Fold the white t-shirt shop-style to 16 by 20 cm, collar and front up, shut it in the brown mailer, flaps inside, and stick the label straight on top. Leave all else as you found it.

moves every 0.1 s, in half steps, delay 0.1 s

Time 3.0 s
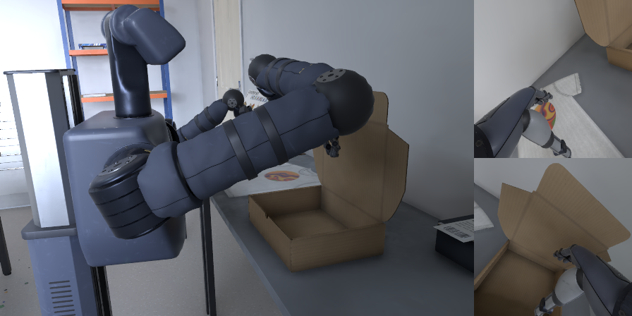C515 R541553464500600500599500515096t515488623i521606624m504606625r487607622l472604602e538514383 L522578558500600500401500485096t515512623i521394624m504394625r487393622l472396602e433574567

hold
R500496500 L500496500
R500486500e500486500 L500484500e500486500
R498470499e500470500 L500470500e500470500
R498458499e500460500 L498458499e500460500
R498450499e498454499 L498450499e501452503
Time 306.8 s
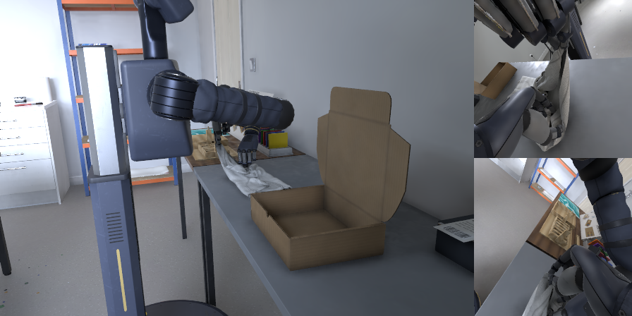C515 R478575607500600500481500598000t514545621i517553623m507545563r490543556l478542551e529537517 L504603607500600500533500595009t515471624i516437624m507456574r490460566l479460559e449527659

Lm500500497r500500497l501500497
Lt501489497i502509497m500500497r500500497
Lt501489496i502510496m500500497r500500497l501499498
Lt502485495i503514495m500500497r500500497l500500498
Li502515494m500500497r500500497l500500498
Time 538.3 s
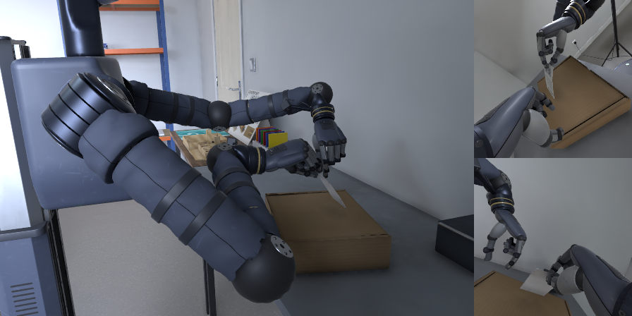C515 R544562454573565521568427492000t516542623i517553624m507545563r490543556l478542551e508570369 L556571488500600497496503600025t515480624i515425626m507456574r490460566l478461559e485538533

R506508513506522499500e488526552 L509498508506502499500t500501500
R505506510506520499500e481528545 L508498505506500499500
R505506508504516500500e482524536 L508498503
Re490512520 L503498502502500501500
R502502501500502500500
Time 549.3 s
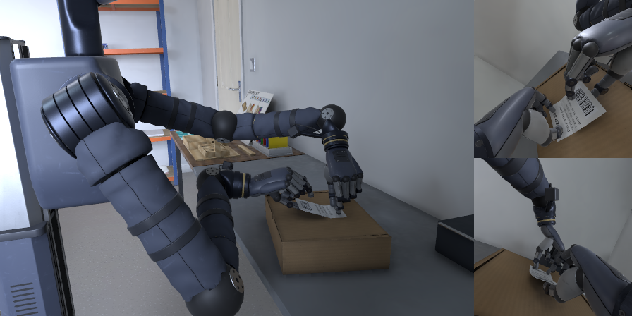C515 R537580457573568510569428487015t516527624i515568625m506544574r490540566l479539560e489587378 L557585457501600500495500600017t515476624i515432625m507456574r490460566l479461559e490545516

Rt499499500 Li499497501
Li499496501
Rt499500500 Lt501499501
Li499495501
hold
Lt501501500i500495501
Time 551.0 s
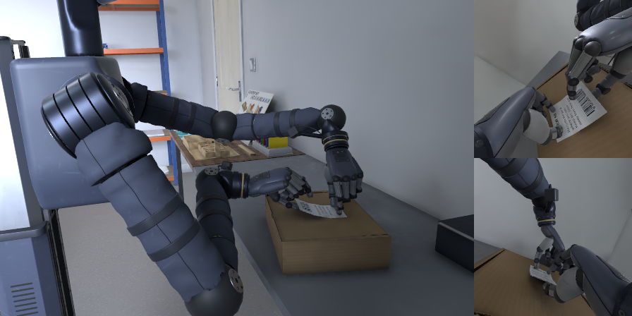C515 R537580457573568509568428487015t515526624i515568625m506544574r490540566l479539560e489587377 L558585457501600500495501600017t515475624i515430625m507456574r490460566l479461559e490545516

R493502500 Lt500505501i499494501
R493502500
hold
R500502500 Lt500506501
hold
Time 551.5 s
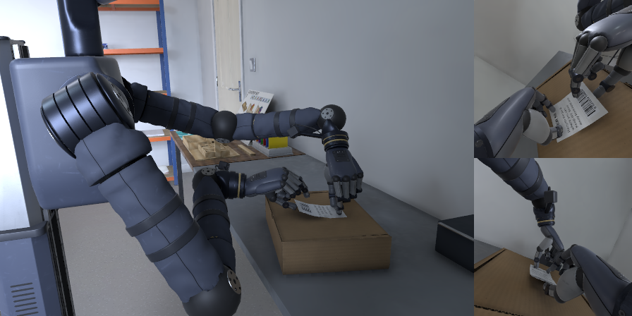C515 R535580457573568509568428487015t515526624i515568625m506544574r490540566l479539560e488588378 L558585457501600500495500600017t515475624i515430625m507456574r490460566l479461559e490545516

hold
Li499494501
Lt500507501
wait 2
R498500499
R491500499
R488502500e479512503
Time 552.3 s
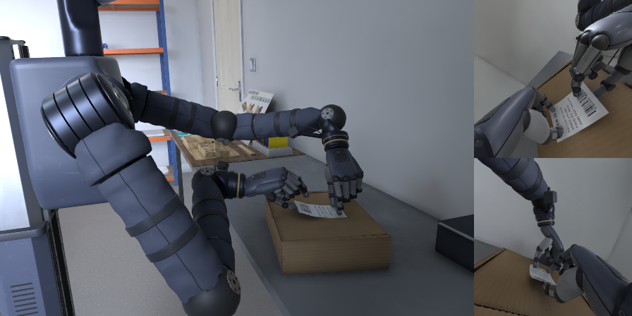C515 R533580457573568509569428487015t515526624i515568625m506544574r490540566l479539560e487588378 L558585457501600500495500600018t515476625i515430626m507456574r490460566l479461559e490545516

R488500500e473516504
R488500500 Lt500507500
R490500501
R496502500
R500502500 Lt500503500i499494500
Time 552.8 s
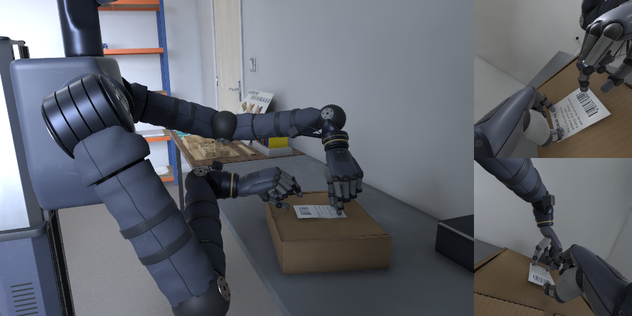C515 R530580457573568510568428487015t515526624i515568625m506544574r490540566l479539560e483591378 L558585457501600499495501600023t515481624i515430626m507456574r490460566l479461559e490545516

Lt500501500
Lt499500501
R501500498t500499500i500501500 Lt499499501
R502494489500500504500 L500512500t499499501
R503486481501498510500t500496500i500503500 L500508500t499498500i499498501
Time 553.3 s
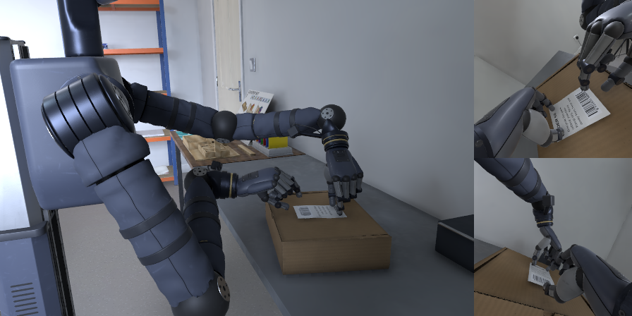C515 R530579456572569509569429487016t515525624i515569625m506544574r490540566l479539560e483591378 L557585457501600500495500600024t515480625i514426625m507456574r490460566l479461559e490545516

R502476471502496515500 L500502500t500498500i500499501
R502472463502494520500t500495500i500504500m500499500e495498478 L500494500501500503500t500497500i500500501
R505476458502494520500i500504500e496498473 L498492499i500501500
R509482456502494520500t500496500i500504500 L496492500i500503499
R515490455503494521500t500497500i500503500 L492494502t500499499i501504499
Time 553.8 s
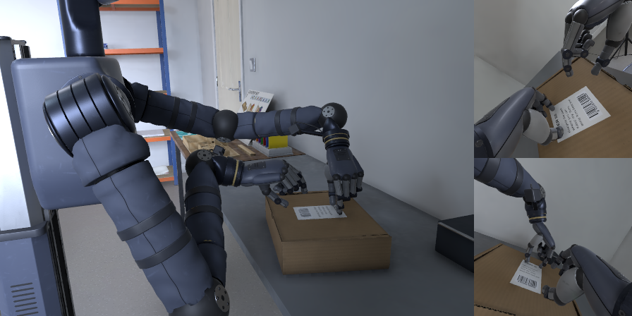C515 R531573446558580514581443490025t515519624i516575625m506543574r490540566l479539560e483590371 L557583457499600501495499600020t515477625i514427626m507456574r490460566l479461559e490544516

R519496455503494521500t500496500i500504500 L492498502
R520498454502494520500t500496500 L490500501
R518498452502494520500t500496500i499504500 L488500500
R518498452502494520500t500496500i499504500e508480453 L488500500
R520498454502496520500t500497500e508478453 L490500501
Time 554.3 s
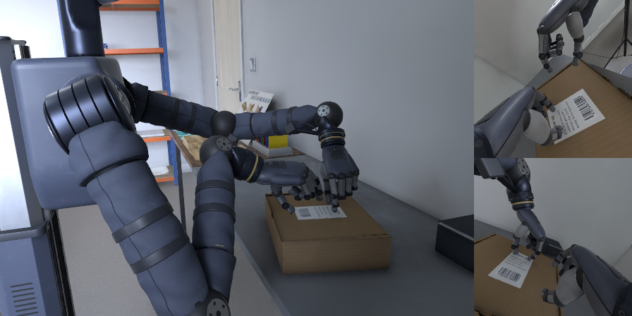C515 R535573433540590519592460494033t515513624i515580625m506543574r490540566l479539560e485586359 L554583457499600501495499600019t515476624i515429625m507456574r490460566l479461559e489545519

R520498454502496520500t500496500i500504500e505478456 L490500501
R519500455502494520500e502478456 L490500501
R519500455502494520500t500496500i500504500e502478456 L488500500
R522500455502494520500t500497500 L488500500
R528510463502494520500t500494500i500505500 L488502500
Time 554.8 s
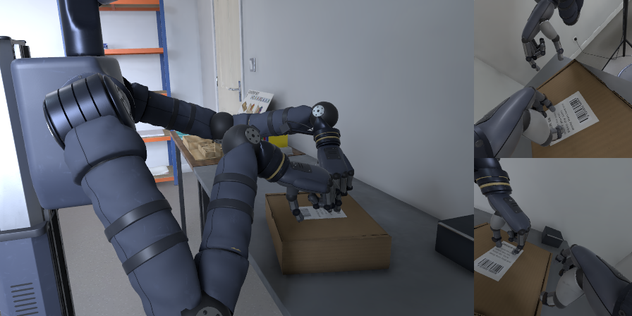C515 R540573420521595523598479499041t515508624i515586625m506543574r490540566l479539560e485579347 L551583457499600501495499600019t515476624i515429625m507456574r490460566l479461559e487546521

R533520474502494520500t500497500i500503500 L488504500
R537524479503494521500t500493500i500507500 L488506500
R539524480503494518500t500496500i500504500 L490506501
R532522483502496515500t500494500i500506500 L491504499
R522516488501498513500 L493502500
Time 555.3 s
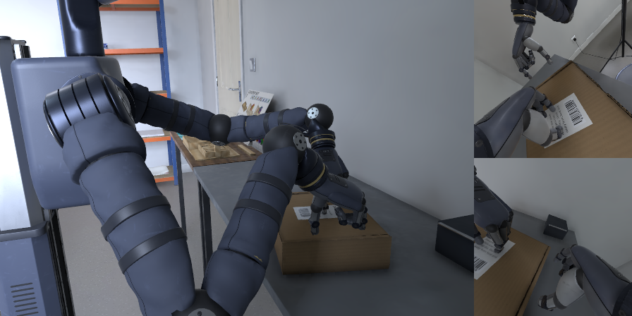C515 R549579414502597525600497504053t515500624i514594625m506543574r490540566l479539560e486576343 L548584457499600501495499600019t515476624i515429625m507456574r490460566l479461559e486548523

R512508493
hold
L498500499
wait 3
R497500501
hold
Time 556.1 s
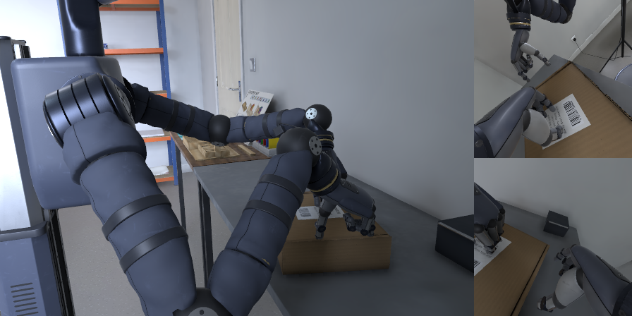C515 R551580413499597526600500504057t515498624i514596625m506543574r490540566l479539560e487576343 L548584457499600501495499600019t515476624i515429625m507456574r490460566l479461559e486548524

R497498501
hold
hold
hold
L500502500
L500508500
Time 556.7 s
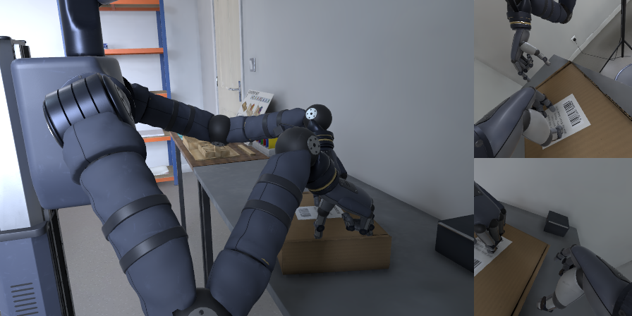C515 R550580413499597526600500504057t515498624i514596625m506543574r490540566l479539560e487576343 L548584457499600501495499600019t515476624i515429625m507456574r490460566l479461559e486549524

L500512500
L499514502
L499516502
R502502501
Li499499501
Lt500500501
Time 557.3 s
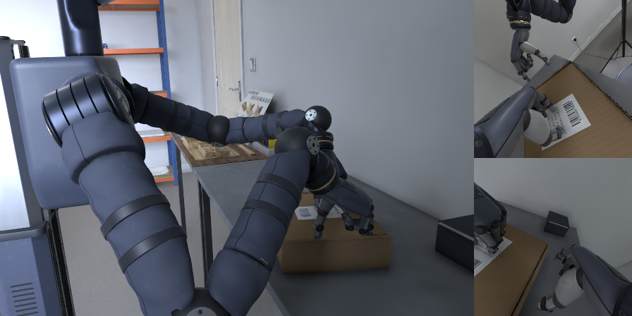C515 R550580413499597526600500504057t515498624i514596625m506543574r490540566l479539560e487576343 L548585457500600500495500600018t515477624i515431625m507456574r490460566l479461559e485549523

L501514503
hold
hold
Li500498500
L501514503
hold
hold
Li499498501
hold
Lt500500499i499497500
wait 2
Lt501500500
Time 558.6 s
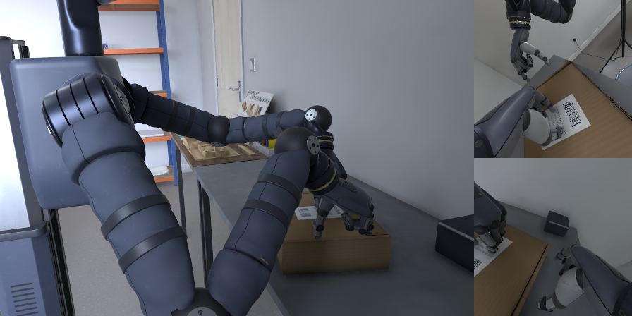C515 R550580413499597526600500504057t515498624i514596625m506543574r490540566l479539560e487576343 L548585457500600500495500600018t515476624i515431625m507456574r490460566l479461559e485549523

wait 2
L498506503i500497501
L496500502
L490492501i500497501
L481488500501500498500
L477490499i500501500
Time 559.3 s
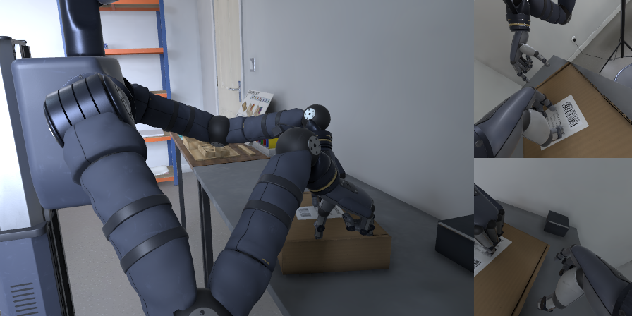C515 R550580413499597526600500504057t515498624i514596625m506543574r490540566l479539560e487576343 L546584457500600501495499600020t516476624i515427626m507456574r490460566l479461559e484549525

L474496500t499500500i500503499
L472500499
L472502499
L479506499
L487510499
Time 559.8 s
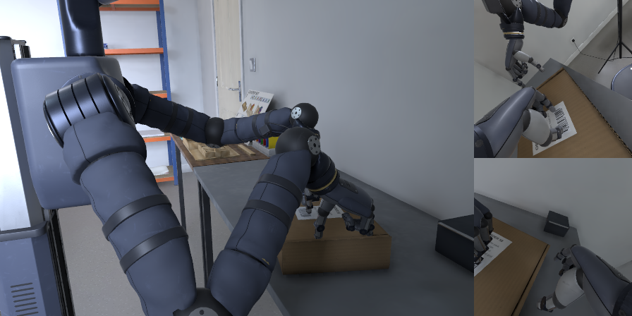C515 R550580413499597526600500504057t515498624i514596625m506543574r490540566l479539560e487576343 L539584457500600501495499600018t515477624i515430625m507456574r490460566l479461559e481552529

hold
L497502501
hold
L500500500
hold
L500504500
L500508500
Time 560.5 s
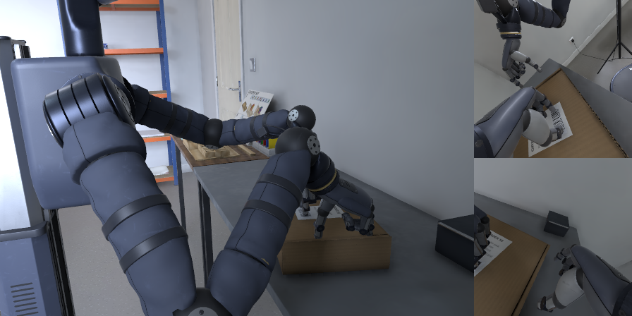C515 R550580413499597526600500504057t515498624i514596625m506543574r490540566l479539560e487576343 L538585457500600501495499600018t515477624i515430625m507456574r490460566l479461559e480552530

L500512500
L500514500
Li500499501
hold
hold
Lt501499501
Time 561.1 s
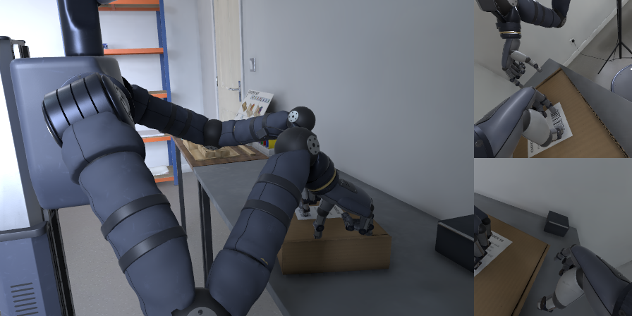C515 R550580413499597526600500504057t515498624i514596625m506543574r490540566l479539560e487576343 L538585457500600500495500600018t515477624i515431625m507456574r490460566l479461559e480553530

Li500497501
hold
Li499497501
hold
L499514502
hold
Lt501499499i499496500
hold
hold
Lt501500500
Li500496501
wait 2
R502490497 L499500502i499495501
R502478497t500498500i500501500 L499486502t500505501i499490501
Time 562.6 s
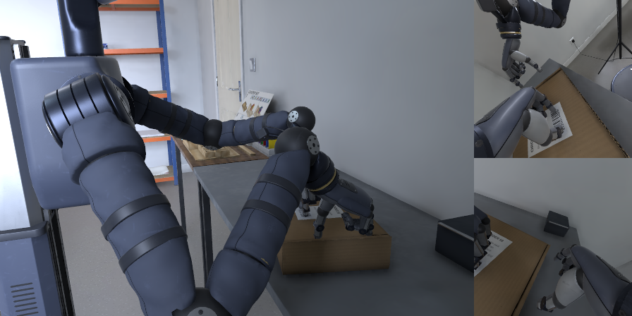C515 R550579413499597526600500504057t515498624i514596625m506543574r490540566l479539560e487576343 L538585457500600500495500600018t516476624i515429626m507456574r490460566l479461559e480553530

R502468497 L500466504502500501500t500506500i500490500
R500464496500498500500t500497500i500503500 L496452510t499504500i500499499
R500466496500496500500 L493454522500496500500t499508500i500497500
R500472496497494501500t500498500i500502500 L490464531500492500500t499505500i500499500
R499476497497492501500i501501500 L489470540500490500500t500509500i500493500
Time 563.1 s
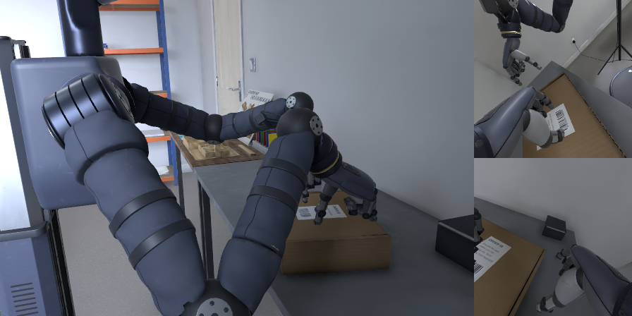C515 R550571412499597525600500507063t515494624i514600625m506543574r490540566l479539560e492572343 L537575461500600501492499600032t515485625i515420626m507456574r490460566l479461559e480548534

R499478497497492501500t501498500i501502500 L487474544500488500500t500503500i500498500
R499480497496490500500 L485476545500488500500t500509500i500491500
R500480496496490500500t500498500i500502500 L485476545502488501500t500504500i500497500
R500480496497490501500 L487476546502486501500t500511500i500490500
R499480497498490499500t500498499i500502499 L487476546500486500500t501505500i501495500
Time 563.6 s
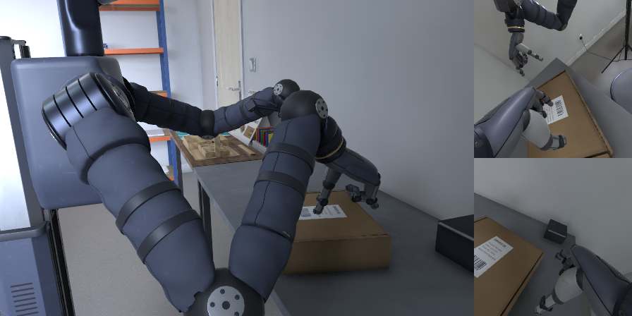C515 R550565411496598521599500516067t515491624i515602625m506543574r490540566l479539560e496568342 L533567474500600501480499598047t514495625i514411626m507456574r490460566l479461559e474546544

R499480497497490498500 L485478545499488502500t501510500i501490500
R498480496496490500500t500498500i500504499 L485476545499488502500t500506500
R498480496496490500500 L487476546500486500500t500510499i500491498
R499482497497492501500i500505498 L487478546500488500500t500506499i500495499
R499484497497492501500t500498500i500503499 L488482537502490501500t500506498i500494498
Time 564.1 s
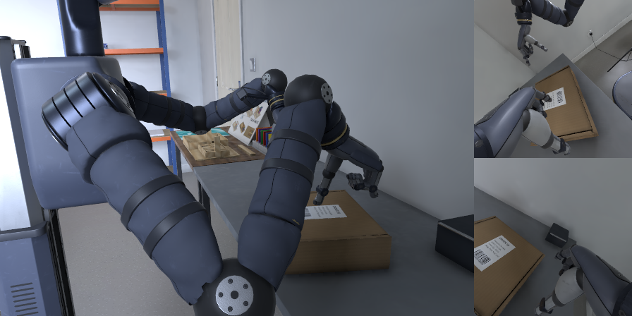C515 R550560410495598518597500525069t515489623i515603625m506543574r490540566l479539560e499565342 L529561487500600501468499595068t515509624i515397625m507456574r490460566l479461559e466544552

R501488498498494499500 L493486526502492501500t500503499i500497499
R501494498 L496492514
hold
L500500500
hold
L499498502
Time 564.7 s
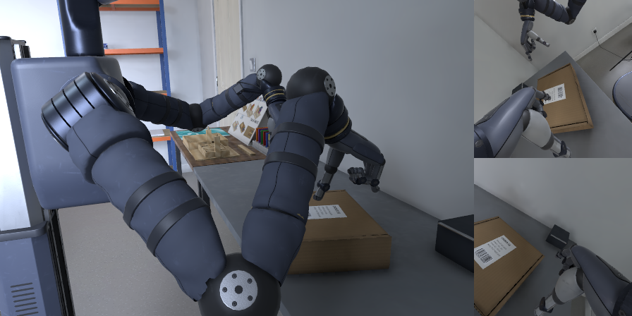C515 R550558410495598517596500528072t515487623i515606624m506543574r490540566l479539560e500564342 L528559491499600501464499593072t515512623i515394624m507456574r490460566l479461559e464543555

L494496513500494500500
L488492526498488499500e473490523
L481488538498484499500
L476482549500480500500
L476482553500478500500
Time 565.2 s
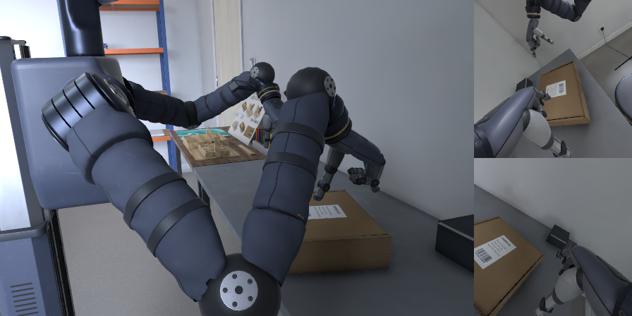C515 R550558410495598517596500528072t515487623i515606624m506543574r490540566l479539560e500564342 L524556499500600501453499588072t515512623i515394624m507456574r490460566l479461559e456540561

L476482553500478500500
L474482552500478500500
L474482552500478500500
L476484553500478500500
L478484550500480500500
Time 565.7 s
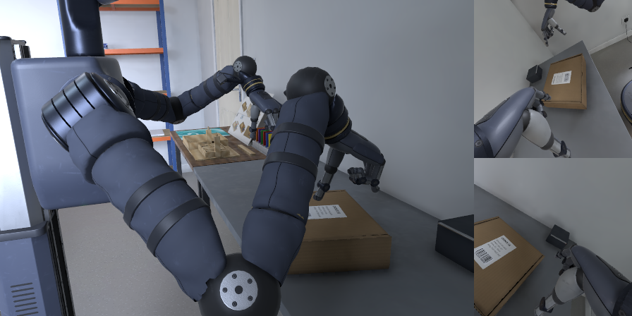C515 R550558410495598517596500528072t515487623i515606624m506543574r490540566l479539560e500564342 L518551514500600500436500576072t515512623i515394624m507456574r490460566l479461559e442537568

L480484542498484499500
L485490531500488500500
L492496516500492500500
hold
hold
